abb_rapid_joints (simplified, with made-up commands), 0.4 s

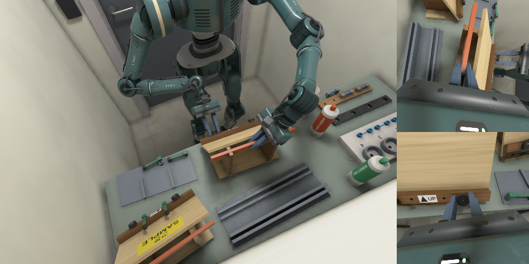R joints 7 39 -54 128 -22 -75 59, 409 -158 73, 82 -4 -58, 5 -99 15, 27. L joints 76 3 -70 48 -85 72 -54, 578 -84 194, -4 -58 -81, -100 6 1, 9. Torso joints 483. Base. Camera 839 -321 842, -51 12 -86, 38 92 -10
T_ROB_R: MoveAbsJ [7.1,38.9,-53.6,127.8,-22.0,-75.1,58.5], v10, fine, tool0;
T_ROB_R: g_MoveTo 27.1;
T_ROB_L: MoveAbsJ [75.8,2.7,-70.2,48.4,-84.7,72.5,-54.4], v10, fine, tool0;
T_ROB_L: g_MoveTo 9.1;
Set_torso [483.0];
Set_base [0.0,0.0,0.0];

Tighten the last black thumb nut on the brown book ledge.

T_ROB_R: MoveAbsJ [-5.5,29.6,-39.1,127.7,-24.2,-68.9,94.4], v150, fine, tool0;
T_ROB_R: g_MoveTo 0.0;
T_ROB_L: MoveAbsJ [75.7,2.6,-70.2,48.1,-84.7,72.5,-54.4], v10, fine, tool0;
T_ROB_L: g_MoveTo 0.0;
Set_base [-0.1,0.0,0.0];
